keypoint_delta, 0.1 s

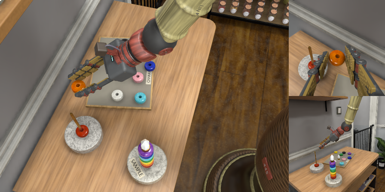R -204 631 401, -80 60 -7, -24 -21 95, 40. Camera 830, -3 87 49, 100 4 0

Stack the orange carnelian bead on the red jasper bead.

R490482467505498489500502469
